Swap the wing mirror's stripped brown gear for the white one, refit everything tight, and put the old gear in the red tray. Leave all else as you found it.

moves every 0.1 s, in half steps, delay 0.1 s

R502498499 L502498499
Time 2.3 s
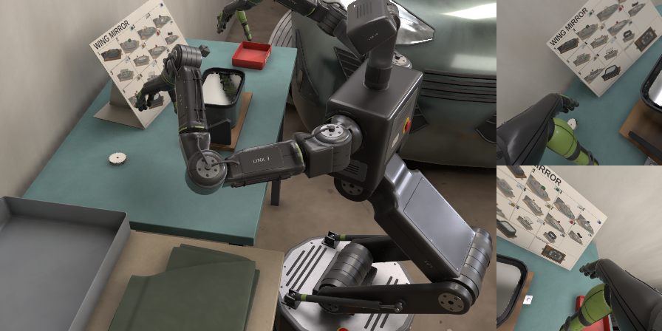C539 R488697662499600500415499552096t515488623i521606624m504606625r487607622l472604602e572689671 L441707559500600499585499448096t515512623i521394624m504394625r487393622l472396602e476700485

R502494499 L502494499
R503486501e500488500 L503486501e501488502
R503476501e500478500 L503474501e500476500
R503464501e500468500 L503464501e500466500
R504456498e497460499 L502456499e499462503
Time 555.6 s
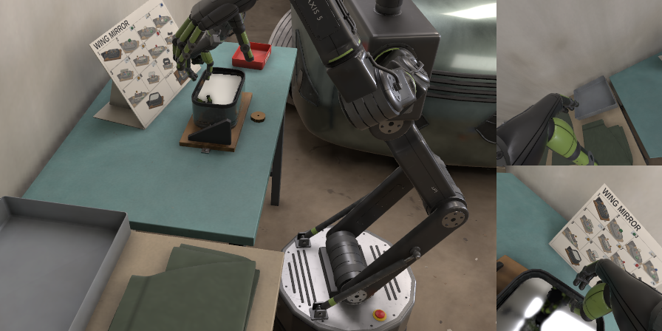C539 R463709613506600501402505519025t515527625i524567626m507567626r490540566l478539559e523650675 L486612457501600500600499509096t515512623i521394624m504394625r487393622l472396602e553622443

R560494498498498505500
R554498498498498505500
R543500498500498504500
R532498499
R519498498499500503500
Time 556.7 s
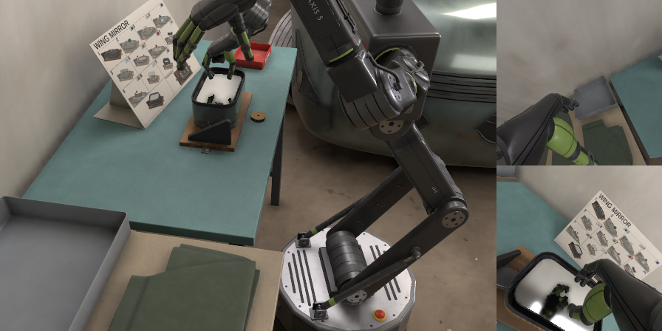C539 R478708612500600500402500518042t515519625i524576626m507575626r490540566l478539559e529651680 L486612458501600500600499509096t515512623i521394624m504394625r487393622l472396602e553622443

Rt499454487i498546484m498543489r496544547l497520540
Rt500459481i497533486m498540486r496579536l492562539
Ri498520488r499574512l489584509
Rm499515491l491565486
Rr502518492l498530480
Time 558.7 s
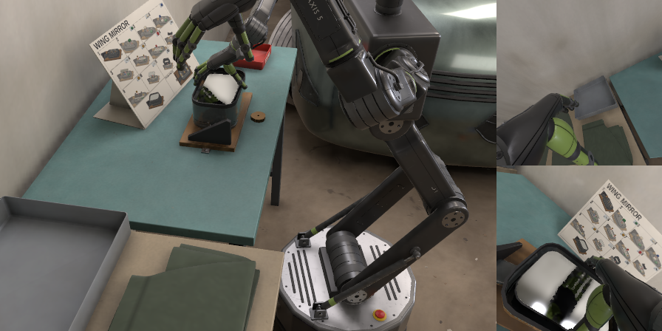C539 R477719612500600500402500517096t515468611i521623613m504623615r488623612l472614595e528656680 L486612457501600500600499509096t515512623i521394624m504394625r487393622l472396602e553622443

R503508501m500489503
R503512501500500500500t501536513i499479508m500488503l500499501
R503516503r500493503
R503520503
R503524503t502536513r500494503
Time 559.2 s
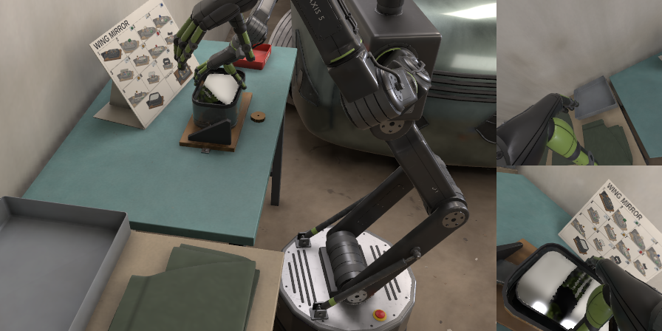C539 R477719612500600500402500517096t515470612i520622613m504622615r488622612l472613596e528656680 L487612457501600500600499509096t515512623i521394624m504394625r487393622l472396602e552622443

R503526503
R503528503e497506497
R503532503e497508497
R504536505e496510495
R496500502500500500500
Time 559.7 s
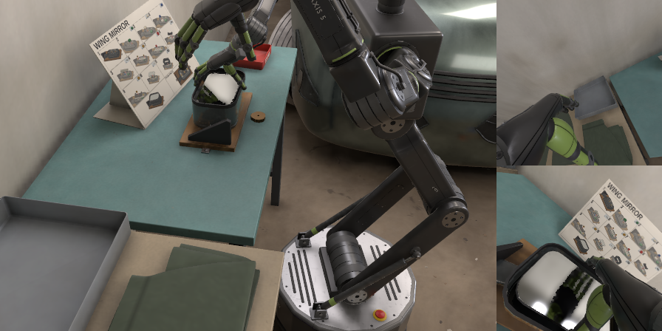C539 R477719612500600500402500517096t514470612i520622613m503622615r487622612l472613596e527655679 L487611457500600500600500509096t515512623i521394624m504394625r487393622l472396602e553622443

hold
hold
hold
hold
R498506501
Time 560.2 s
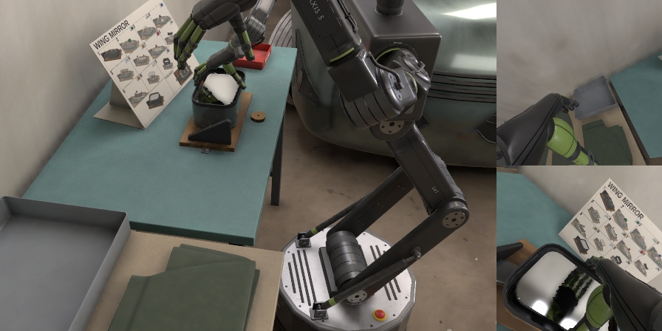C539 R477719612502600499401502517096t515471613i520621613m503621615r487622613l472613596e527654679 L487612458501600500600499509096t515512623i521394624m504394625r487393622l472396602e552622443

R500500500500500500500
hold
R500500500
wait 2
R503498501500500500500
hold
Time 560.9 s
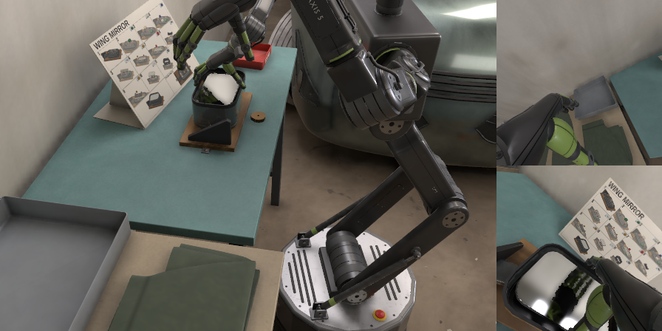C539 R477718612502600499401502517096t515471613i520621613m503621615r487622613l472613596e527654679 L486612458501600500600499509096t515512623i521394624m504394625r487393622l472396602e552622443

hold
hold
R503498501500500500500
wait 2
Rt500534512i500479508m501488504r500494503
Rt500525510i500484507m500491503r500495502
R500502500502500504500t500508504i500495503m500497501r500498501
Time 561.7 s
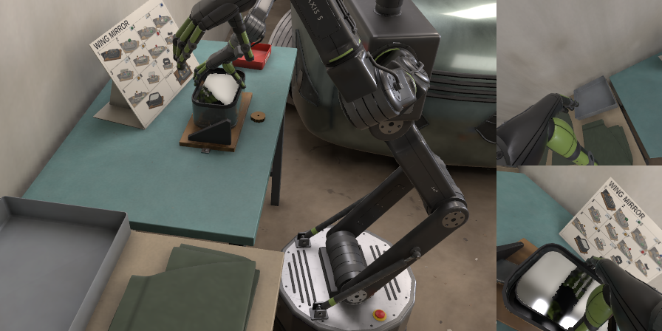C539 R477718612503600499401503517096t515472614i520622613m504622615r487622613l472613596e528654680 L486612458501600500600499509096t515512623i521394624m504394625r487393622l472396602e552622443

R498506501501500506500t500499499i500501499m500501499r500501499l500501499
R498506501t500498498i500503497m500503497r500503497l500503497
Rt500497496i500505495m500505495r500505496l500505495
Rt500495494i501506495m500507494r500509492l497512487
Rt500496495r500507494l497511489
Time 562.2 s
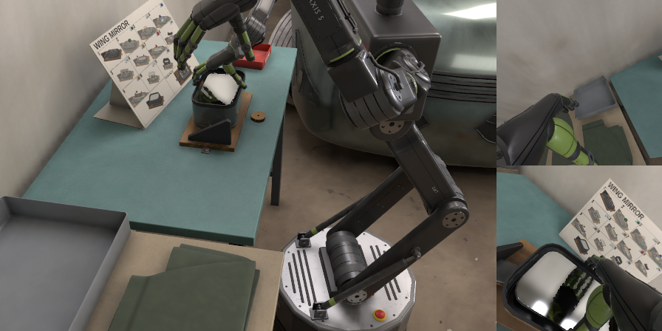C539 R477719612501600499401501517096t515466609i520626609m503626611r487626609l472615594e528655680 L486612457501600500600499509096t515512623i521394624m504394625r487393622l472396602e552622443

Rt500497496r500504496
Rm501501500l499504495
R503490501t500499499
R503482501t501500501
R501474502
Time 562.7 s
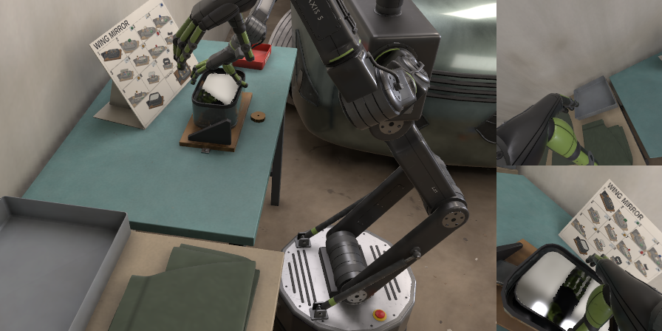C539 R477718612501600499401501517096t515463605i521630607m504630608r487631604l469625583e528655680 L486612458501600500600499509096t515512623i521394624m504394625r487393622l472396602e553622443

R501468502
R502464499
R502462499
R503468501
R503478501
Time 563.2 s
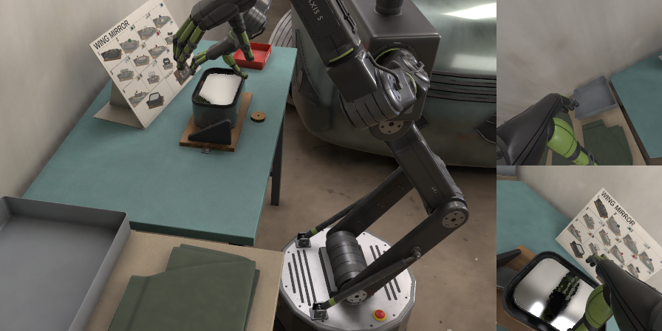C539 R477710612500600499401500517096t515463606i521630607m504630608r487631604l469625583e528652680 L486612458501600500600499509096t515512623i521394624m504394625r487393622l472396602e552622443

R503488501
hold
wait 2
Rt500501501i500499501
Rt500505505i501494506m500497503r500490505l500498502
Rt501512511i502488512m501489509r500458511l501481516
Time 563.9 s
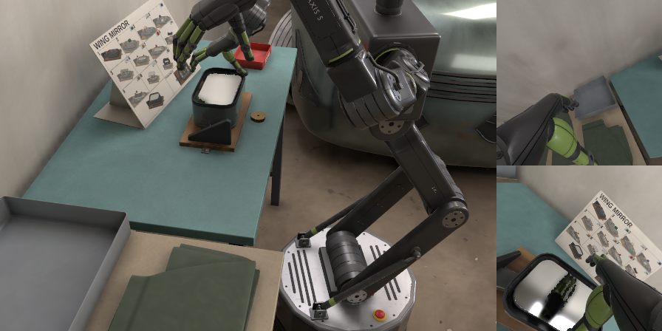C539 R477708612500600499401501517096t516464607i521629607m504630609r487631604l469625583e529651681 L486612458501600500600499509096t515512623i521394624m504394625r487393622l472396602e552622443

Rt501519514i502481514m502483513r501420489l506439519
Rt500519511i502481511m502482512r502424465l509420490
Rt500513506m501486508r504455456l508437461
Rt499507503l505473459
Rt500502501i500498501m500496502l501496482
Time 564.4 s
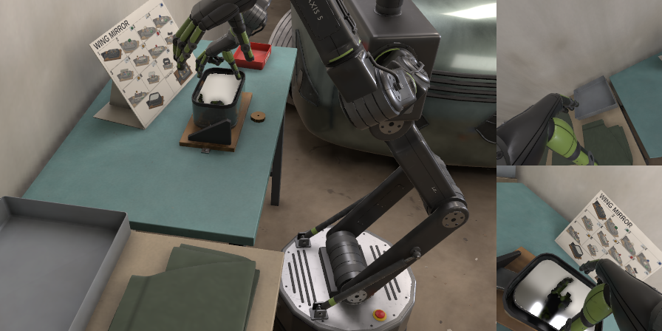C539 R477708612500600499401501517096t516487622i524607623m506609624r489542575l478539572e529651681 L486612458501600500600499509096t515512623i521394624m504394625r487393622l472396602e552622443

Rt499501501l501500497
Rr500500498l501500498
R503498501500502500500t500503501i500495501m500496500r500500496l500501497
R510496498500514500500t500511501i500484501m500488500
R522494495500530500500t500515501i500485501m500488500
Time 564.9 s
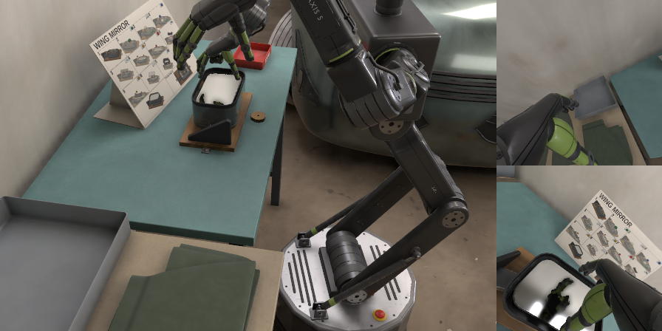C539 R477708612501600499402501519096t515490624i524602625m506604625r490541567l479539560e529651680 L486612458501600500600499509096t515512623i521394624m504394625r487393622l472396602e552622443

R538496492501554502500t500513500i500488500m500488500
R554498489503574501500t500510500i500488500m500488500e437496442
R563498485502586499500t500506500i500495500m500488500e429474424
R565498484502592499500t500507500i500495500m500495500e433444414
R567496488502596499500i500497500m500495500e446426403
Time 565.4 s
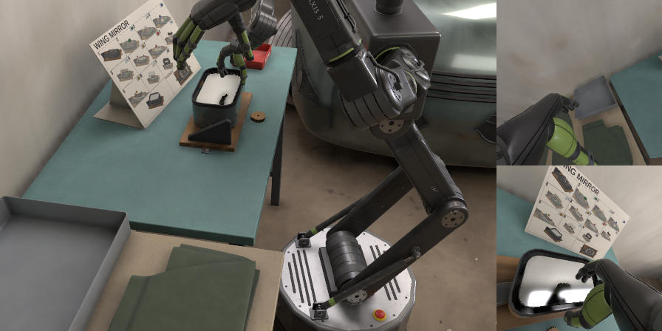C539 R491708608500600499437501577060t515508624i524583625m506583625r490541566l478539560e513645664 L486612457501600500600499509096t515512623i521394624m504394625r487393622l472396602e552622443

R568494490504596498500t500504500i500497500e462418410
R565504489504592498500m500498500e475424419
R561518490502586499500t500512499i500494499m500494499r500500498l501500498e485444430
R545536493499566498500t500503500i500498500m500498500r501500500l501500500e486486458
R527554497499540498500t500499500i500501500m500501500
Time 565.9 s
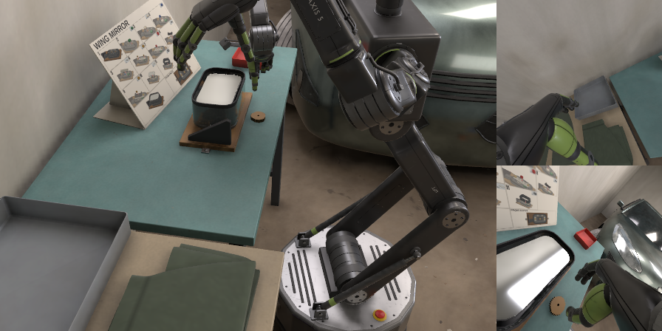C539 R506710605499600501505499600046t515517624i524577625m506578625r490541565l479539559e507630647 L486612457501600500600499509096t515512623i521394624m504394625r487393622l472396602e552622443

R513564501499518498500m500503500r500500501
R505566502
R503560503e488552492
R503552501
R503538501
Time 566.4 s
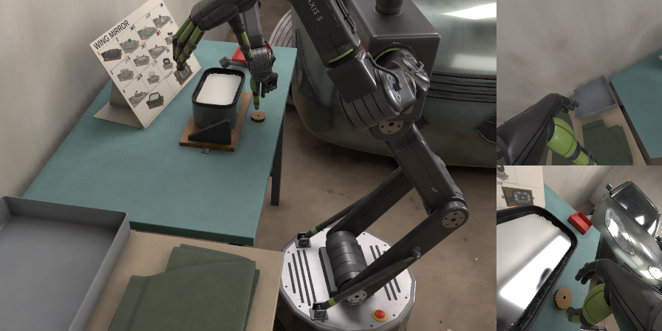C539 R508727605500600500517500598052t515513624i524580625m506581625r490541566l479539560e502640642 L486612457501600500600499509096t515512623i521394624m504394625r487393622l472396602e553622443

R503524501
R502514504
R502506504
R501502502
hold
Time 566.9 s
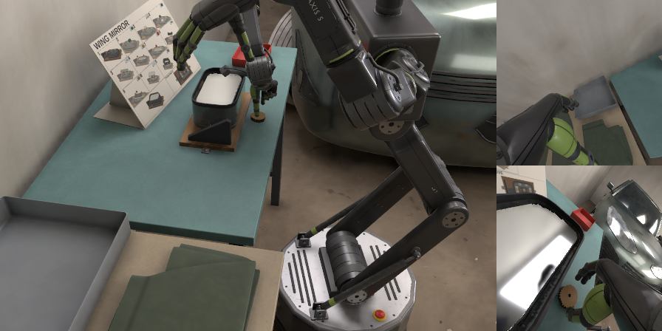C539 R508733605500600500517500598052t515513624i524580625m506581625r490541566l479539560e501645641 L486612457501600500600499509096t515512623i521394624m504394625r487393622l472396602e553622443

hold
R503510501
R503522501
R501526502
R501526502t500506500i500495500m500496500
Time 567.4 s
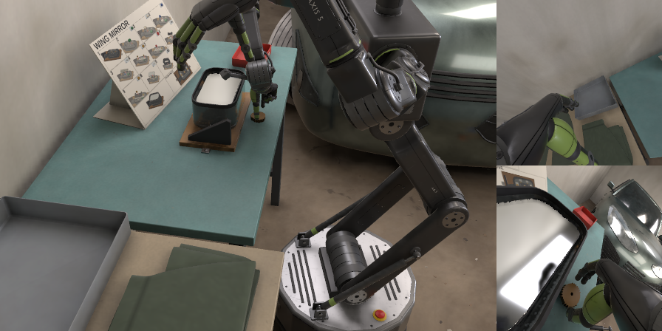C539 R508736605500600500517500598052t515513624i524580625m506581625r490541566l479539560e501647641 L486612457501600500600499509096t515512623i521394624m504394625r487393622l472396602e553622443

R501522502
R503516503i500495500m500496500
R503508501t500499500i499500500m500496500
Rt500499500i500501500m500496500
R501500502t500506499i500497500m500499500l500500499
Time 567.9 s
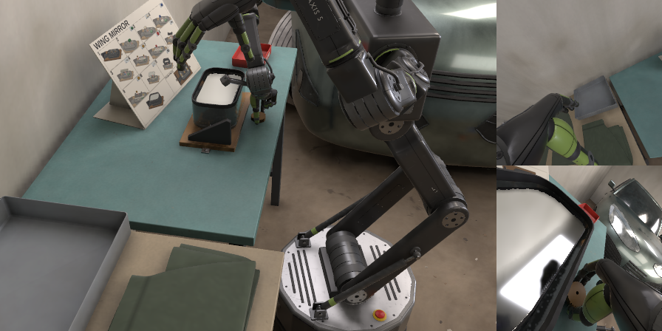C539 R508741605500600500517500598045t515516624i523576625m506576625r490541566l479539560e500651639 L486612457501600500600499509096t515512623i521394624m504394625r487393622l472396602e553622443

Rt501517497i500492499m500495499r500500497l500500498
Rt502526494i499488498m500491497l500500497
Rt502526494i499488498m500489497r500500497
Rt502526493i498486497m500487496r500500497l501500498
Rt502525494r500500497l501501498
Rl501501498
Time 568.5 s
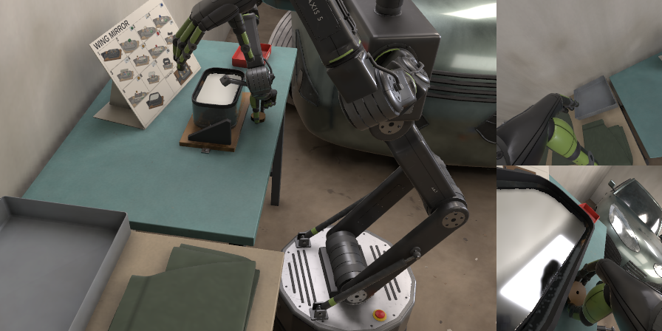C539 R508741605500600500517500598041t515520624i524575625m506576625r490540562l479540557e500651640 L486612457501600500600499509096t515512623i521394624m504394625r487393622l472396602e553622443

R502500504r500500497l500500498
Rl500500498
hold
Rt502526493r500501498l500501498
hold
R502490504
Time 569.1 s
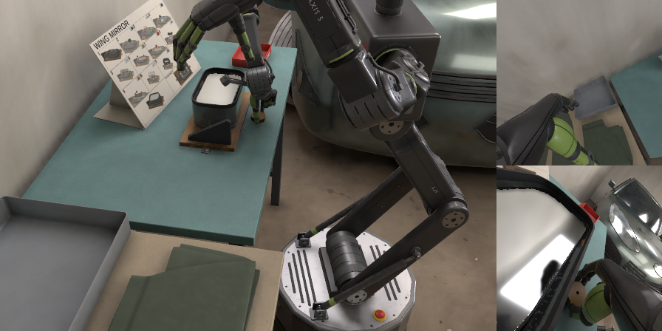C539 R508741605500600500517500598041t515519624i524574625m506575625r490540558l479541553e500651640 L486612457501600500600499509096t515512623i521394624m504394625r487393622l472396602e553622443

R502472504r500501499l500501499
R501452502
R502438499
R502432504r499501499l500500499
R501430506
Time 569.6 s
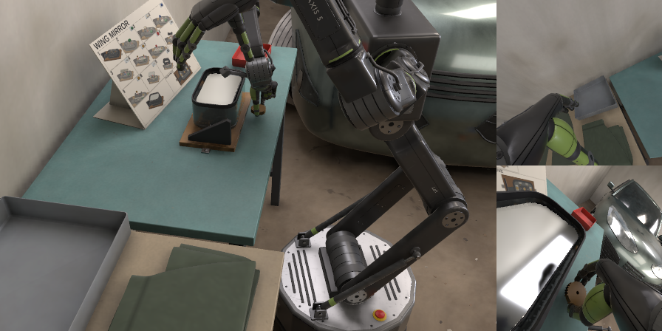C539 R508732605500600500517500598041t515519624i524575625m506575625r490542557l478542551e502645642 L486612457501600500600499509096t515512623i521394624m504394625r487393622l472396602e552622443

R501436522500498500500
R500448546500496500500e529462551
R499466572500494500500e541470567
R499482597500490500500
R500494609500488500500
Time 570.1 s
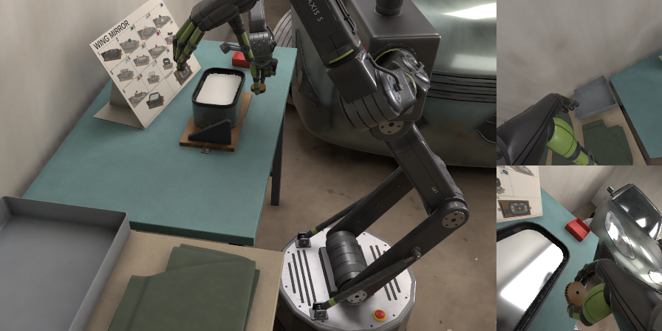C539 R508717614500600500515500599041t515519624i524575625m506575625r490542556l478542551e509635654 L486612457501600500600499509096t515512623i521394624m504394625r487393622l472396602e552622443

R499500612500488500500
R497500613502488499500
R496498611502488499500
R496500611500488500500e622554593
R499500612501488502500e631578578
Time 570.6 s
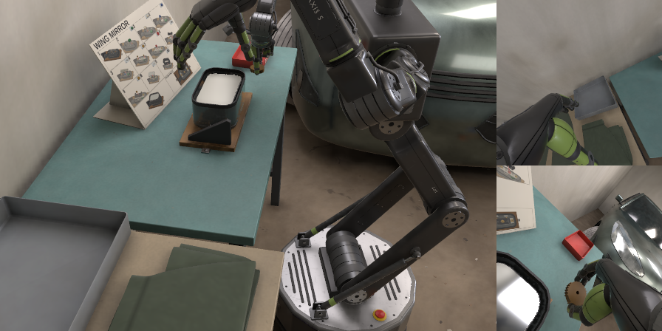C539 R507716644500600499503501600041t515519624i524575625m506575625r490542556l478542551e533638682 L486612458501600500600499509096t515512623i521394624m504394625r487393622l472396602e552622443

R500500614503488501500e632576562
R498500615503490501500
R496498615503490501500
R495498614501488502500e600534513
R497498613503488501500e587526503
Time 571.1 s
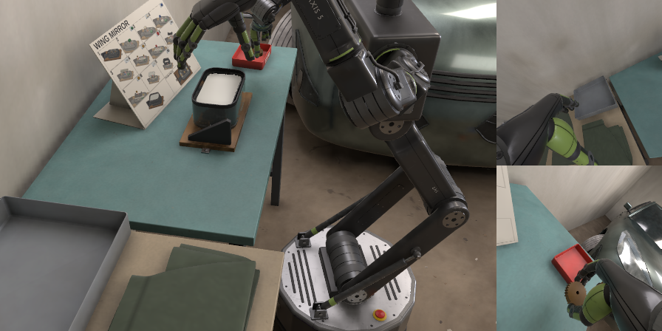C539 R506717674501600499493501600041t515519624i524575625m506575625r490542556l478542551e567656696 L486612458501600500600499509096t515512623i521394624m504394625r487393622l472396602e552622443

R498498610503488503500e572516499
R495506598502490504500e556514497
R498518584503492501500e536510497
R497532558503494501500
R497542534501496502500
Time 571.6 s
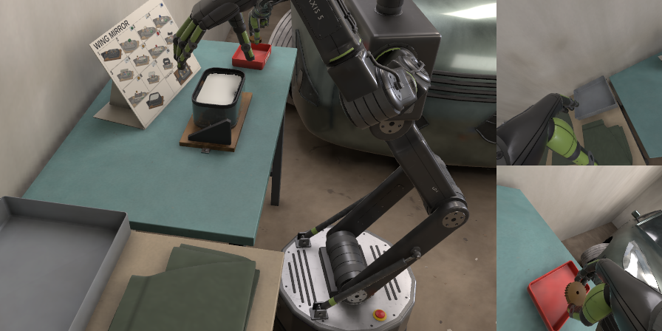C539 R506719701500600499483501599041t515519624i524575625m506575625r490542556l478542551e585661696 L486612458501600500600499509096t515512623i521394624m504394625r487393622l472396602e552622443

R498540516
R500528504
R502516499
R502506499
hold
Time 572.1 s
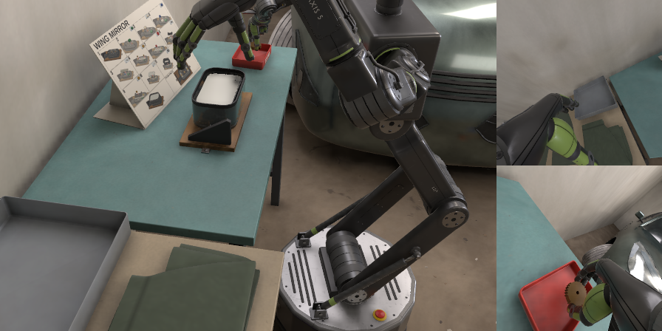C539 R505728706500600500481500598041t515519624i524575625m506575625r490542556l478542551e584660696 L486612458501600500600499509096t515512623i521394624m504394625r487393622l472396602e552622443

hold
R500498500
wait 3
R501498497
R500496496
hold
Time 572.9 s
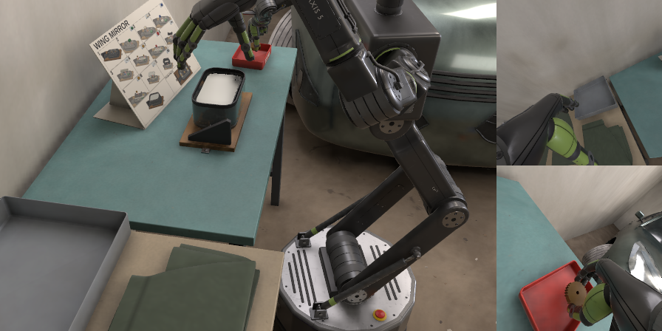C539 R505728706500600500481500598041t515519624i524575625m506575625r490542556l478542551e584660696 L486612458501600500600499509096t515512623i521394624m504394625r487393622l472396602e552622443

hold
hold
R496510495
R489524494
R489530496
R494528496e475488502
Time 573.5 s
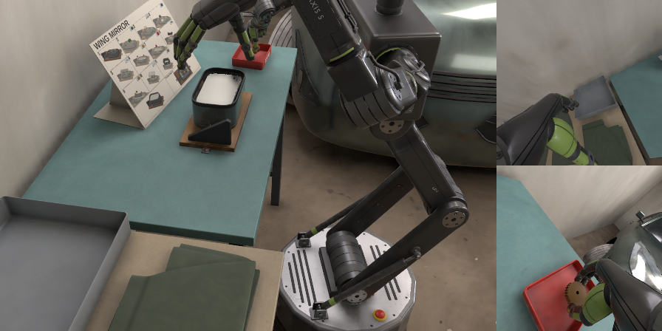C539 R504731705500600500481500598041t515519624i524575625m506575625r490542556l478542551e581659696 L486612458501600500600499509096t515512623i521394624m504394625r487393622l472396602e552622443

R499524498e481486502
R502520499
R502510499
hold
hold
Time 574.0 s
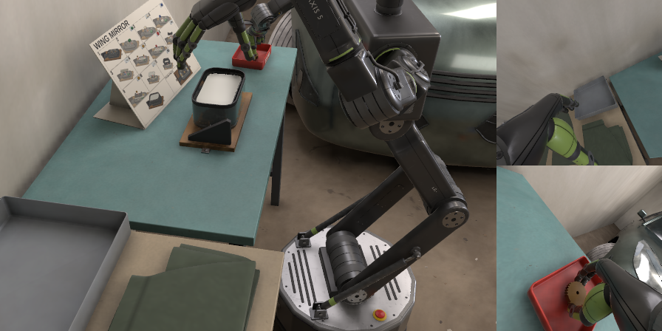C539 R503738705500600500481500598041t515519624i524575625m506575625r490542556l478542551e577657696 L486612458501600500600499509096t515512623i521394624m504394625r487393622l472396602e552622443

hold
R502498499
R502504499
R502508499
R500508500
R502508499
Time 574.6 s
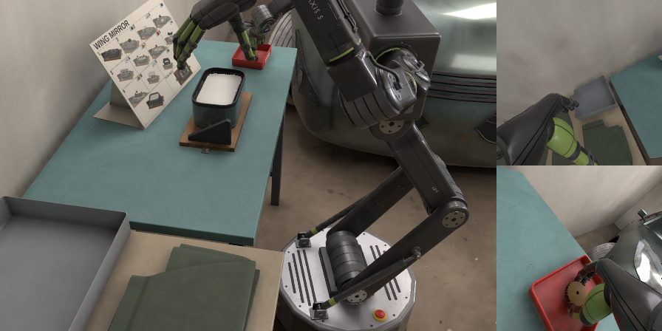C539 R503739705500600500481500598041t515519624i524575625m506575625r490542556l478542551e576657696 L486612458501600500600499509096t515512623i521394624m504394625r487393622l472396602e552622443

R502508499
R502498499
hold
R500498500
hold
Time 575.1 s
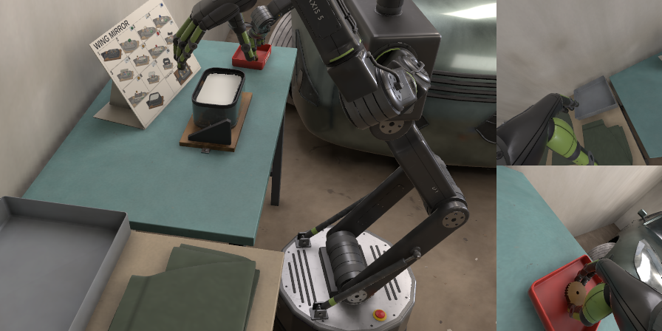C539 R503739705500600500481500598041t515519624i524574625m506575625r490542556l478542551e575657696 L486612458501600500600499509096t515512623i521394624m504394625r487393622l472396602e552622443

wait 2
R501496497
Rt501520496i499490498m500491498
R502496499t500507499i500497499m500497499
Rt500499500i500501500m500501500
Rt500497500i500503500m500503500
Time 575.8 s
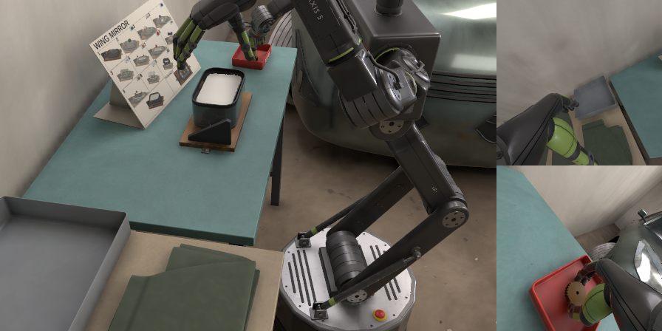C539 R503739705500600500481500598042t515518624i524575625m506576625r490542556l478542551e575657696 L486612458501600500600499509096t515512623i521394624m504394625r487393622l472396602e552622443

Rt500495500i500505500m500505500
Rt500493500i500506500m500507500r500500503l501498504
Rt500495500i500504500m500503500r500499504l500499503
Rt500498500r500498507l501498506
Rr500500504l500499503
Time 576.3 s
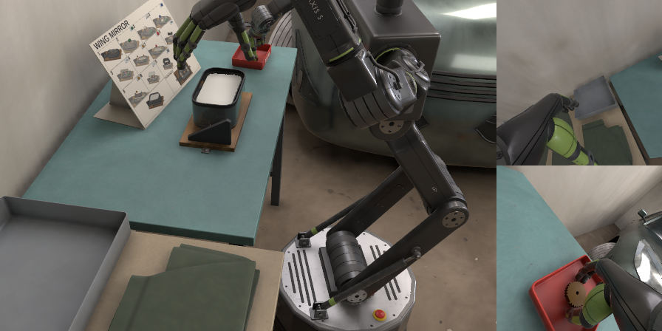C539 R503739705500600500481500598056t515511624i524582625m506582625r490542559l478540554e576657696 L486612458501600500600499509096t515512623i521394624m504394625r487393622l472396602e552622443

Rt500501500r500500504l500500503
Rl500500502
Rr500500502
hold
R502494499t500499500i500501500m500501500r500499501l501500501
R502478499l501500501
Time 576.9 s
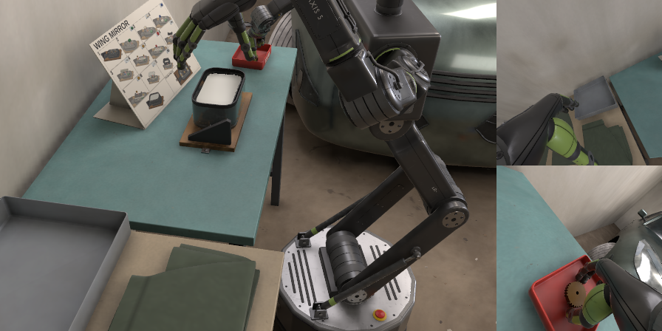C539 R503739705500600500481500598055t515512624i524582625m506582625r490541565l478539558e576657696 L486612458501600500600499509096t515512623i521394624m504394625r487393622l472396602e552622443

R502458499r500499501
R502442499
R501432497
R499428494500498500500
R496428486500494500500
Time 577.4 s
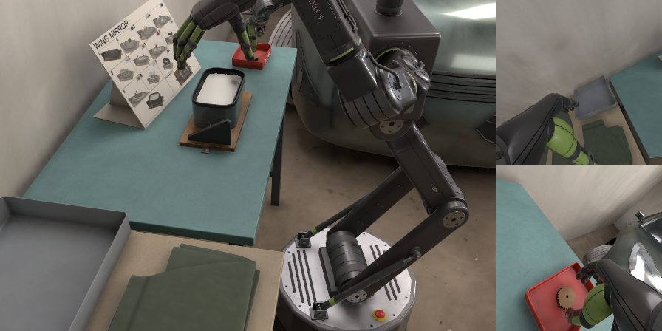C539 R503726705499600500481500598056t515511624i524582625m506583625r490540566l479539559e581657696 L486612458501600500600499509096t515512623i521394624m504394625r487393622l472396602e552622443

R493430468501486497500e511508500
R486432449501478497500t500494500i500506500m500506500
R482434429500470500500t500493500i500507500m500507500
R479436418500466500500
R479440413500464500500
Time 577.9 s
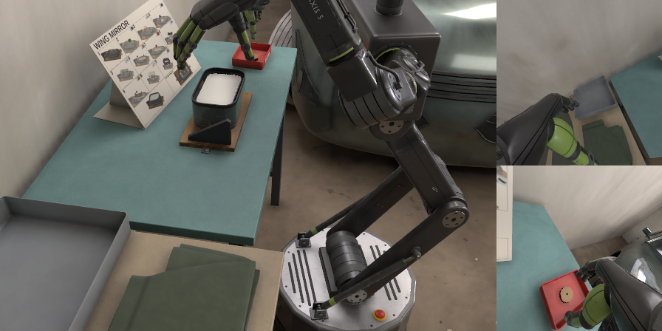C539 R499707692500600500463500593067t515506624i524588625m506588625r490540566l479539559e582658696 L486612458501600500600499509096t515512623i521394624m504394625r487393622l472396602e552622443

R477440414500464500500
R480444421497466499500
R483450431497470499500
R486458443500476500500
R490466452500480500500
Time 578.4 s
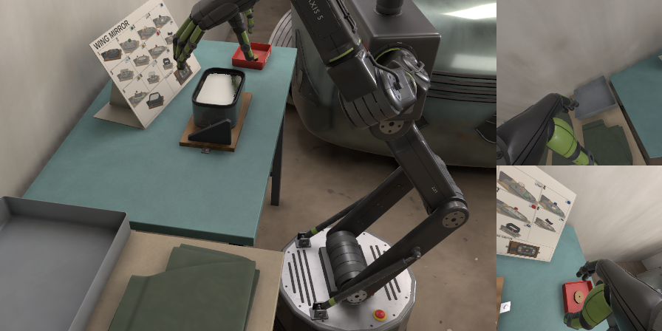C539 R494693671500600500436500577070t515505624i524589625m506589625r490540566l479539559e573655696 L486612458501600500600499509096t515512623i521394624m504394625r487393622l472396602e552622443

R493474464498484501500
R496482476498490501500
R499490487500496500500
hold
hold
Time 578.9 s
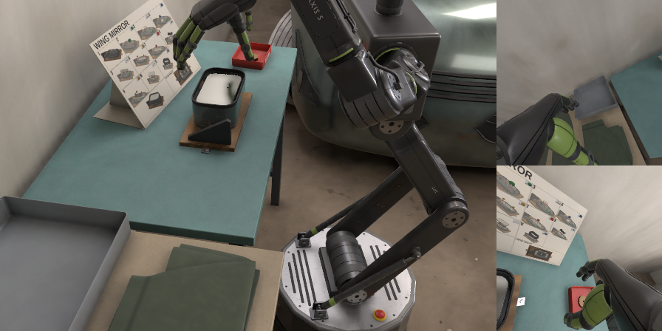C539 R492688664500600500429500570070t515505624i524589625m506589625r490540566l479539559e568653696 L486612458501600500600499509096t515512623i521394624m504394625r487393622l472396602e552622443

R503498501
hold
hold
hold
hold
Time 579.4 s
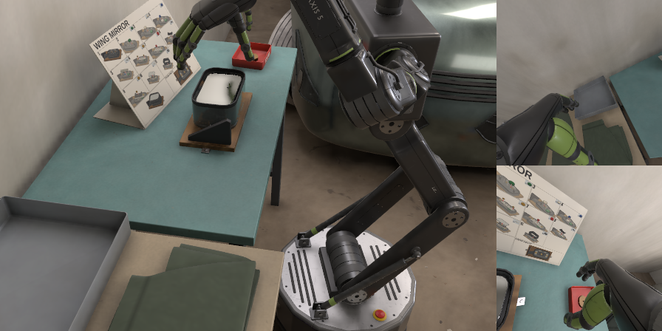C539 R492688664500600500429500570070t515505624i524589625m506589625r490540566l479539559e567653696 L486612458501600500600499509096t515512623i521394624m504394625r487393622l472396602e552622443

hold
hold
hold
hold
hold
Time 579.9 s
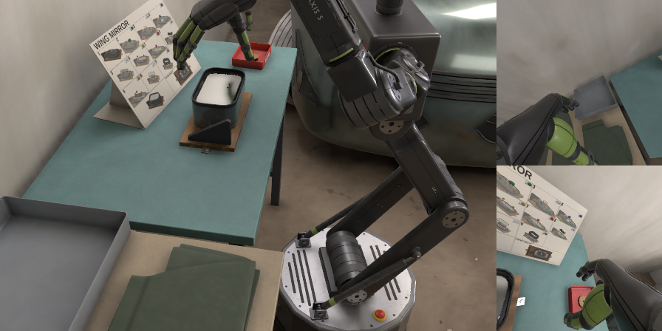C539 R492688664500600500429500570070t515505624i524589625m506589625r490540566l479539559e567653696 L486612458501600500600499509096t515512623i521394624m504394625r487393622l472396602e552622443

done
